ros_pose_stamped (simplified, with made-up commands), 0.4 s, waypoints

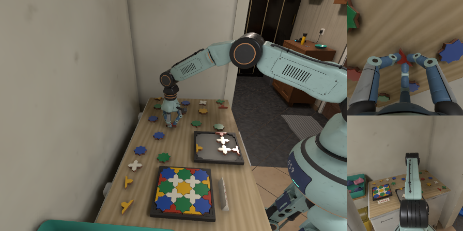R 604 -277 29, 0 0 -100, 93 36 0, 15, tips 0 -19 146, 11 6 146, -13 7 147. Base. Camera 513 549 591, 8 -85 -52, -100 -8 -1
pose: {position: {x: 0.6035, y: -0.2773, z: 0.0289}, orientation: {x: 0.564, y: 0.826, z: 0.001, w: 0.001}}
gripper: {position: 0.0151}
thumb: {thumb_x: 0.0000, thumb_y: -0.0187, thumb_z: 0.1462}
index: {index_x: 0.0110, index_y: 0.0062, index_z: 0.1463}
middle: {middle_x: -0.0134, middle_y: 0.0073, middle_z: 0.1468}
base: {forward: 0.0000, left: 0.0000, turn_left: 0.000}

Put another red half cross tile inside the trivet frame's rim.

pose: {position: {x: 0.5983, y: -0.2707, z: 0.0507}, orientation: {x: 0.564, y: 0.826, z: 0.002, w: 0.001}}
gripper: {position: 0.0001}
thumb: {thumb_x: 0.0000, thumb_y: -0.0163, thumb_z: 0.1453}
index: {index_x: 0.0075, index_y: 0.0048, index_z: 0.1443}
middle: {middle_x: -0.0076, middle_y: 0.0041, middle_z: 0.1442}
base: {forward: -0.0004, left: -0.0002, turn_left: 0.000}
